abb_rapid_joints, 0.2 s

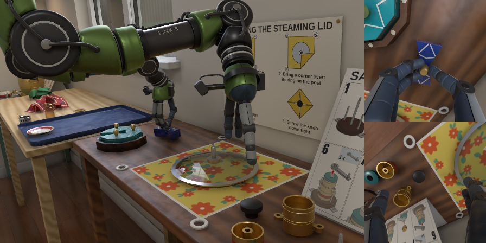R joints -7 24 74 -40 -107 -81, 598 -220 147, 0 0 -100, 18 98 0, 126, tips 0 -75 146, 12 74 147, -12 74 147. L joints 9 6 84 -22 -55 -144, 552 327 54, 1 0 -100, 80 60 0, 6, tips 0 13 144, 12 -10 147, -12 -10 146. Torso joints 727. Base. Camera 348 -803 368, 22 94 -26, 97 -24 -7
T_ROB_R: MoveAbsJ [-7.5,24.2,73.7,-39.7,-107.5,-81.3], vmax, fine, tool0;
T_ROB_R: g_MoveTo 126.1;
T_ROB_R: Set_thumb [0.0,-74.9,145.6];
T_ROB_R: Set_index [11.5,73.6,146.7];
T_ROB_R: Set_middle [-11.5,73.6,146.7];
T_ROB_L: MoveAbsJ [8.8,5.7,83.9,-21.9,-54.6,-144.5], vmax, fine, tool0;
T_ROB_L: g_MoveTo 5.6;
T_ROB_L: Set_thumb [0.0,12.6,144.5];
T_ROB_L: Set_index [11.5,-10.2,146.6];
T_ROB_L: Set_middle [-11.5,-9.9,146.0];
Set_torso [726.5];
Set_base [0.0,0.0,0.0];

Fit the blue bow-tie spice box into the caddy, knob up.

T_ROB_L: MoveAbsJ [8.7,5.0,89.2,-21.1,-59.3,-145.8], vmax, fine, tool0;
T_ROB_L: g_MoveTo 0.0;
T_ROB_L: Set_thumb [0.0,-0.8,138.5];
T_ROB_L: Set_index [11.5,1.0,141.7];
T_ROB_L: Set_middle [-11.5,-0.2,142.5];
Set_base [0.1,0.0,0.0];
